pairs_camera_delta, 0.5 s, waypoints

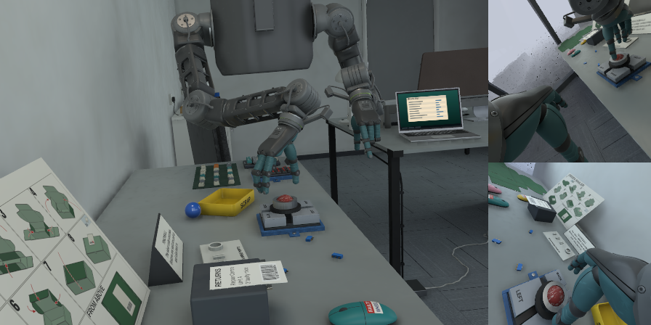R 85 50 1111, 8 98 20, -79 18 -58, 88, tips 15 -5 124, 24 98 126, 6 98 125, -10 40 66. L 329 -34 1276, 8 97 21, -5 -21 98, 71, tips 15 12 123, 15 -104 124, 6 -43 74, -10 -40 66. Base. Camera 391, -8 -97 -21

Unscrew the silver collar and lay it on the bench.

R: position x=+7 y=+0 z=-1 rotation rx=+0.3 ry=+1.6 rz=+0.2 grip=+1 index index_x=+0 index_y=+0 index_z=+0 middle middle_x=+0 middle_y=+0 middle_z=+0 ring ring_x=+0 ring_y=+0 ring_z=+0 | L: position x=-1 y=+1 z=-1 rotation rx=+0.0 ry=+0.0 rz=+0.1 grip=+1 thumb thumb_x=+0 thumb_y=+0 thumb_z=+0 index index_x=+1 index_y=-2 index_z=+0 middle middle_x=+0 middle_y=+0 middle_z=+0 ring ring_x=+0 ring_y=+0 ring_z=+0 | base forward=+0 left=+0 turn_left=+0.0
